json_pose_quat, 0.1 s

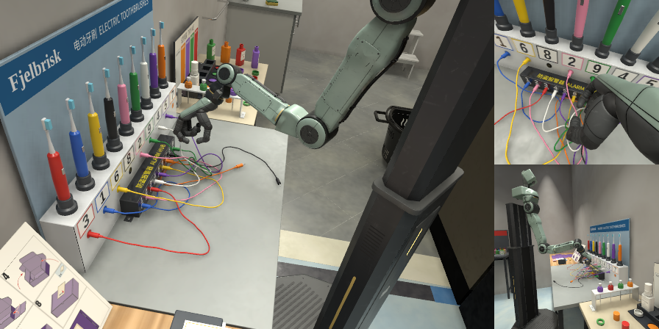R 525 220 135, -36 20 -91, 79 59 -19, 11, tips 22 35 129, 23 78 131, 8 52 89, -13 49 80. Base. Camera -314 815 844, 55 -58 -60, -66 -75 11
{"arm": {"position": [0.525, 0.220, 0.135], "rotation": [0.213, -0.455, -0.864, -0.004], "gripper": 0.011, "thumb": [0.022, 0.035, 0.129], "index": [0.023, 0.078, 0.131], "middle": [0.008, 0.052, 0.089], "ring": [-0.013, 0.049, 0.080]}, "base": [0.000, 0.000, 0.000]}

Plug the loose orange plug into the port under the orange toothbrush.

{"arm": {"position": [0.521, 0.199, 0.131], "rotation": [0.213, -0.315, -0.925, 0.013], "gripper": 0.012, "thumb": [0.022, 0.034, 0.129], "ring": [-0.013, 0.049, 0.079]}}
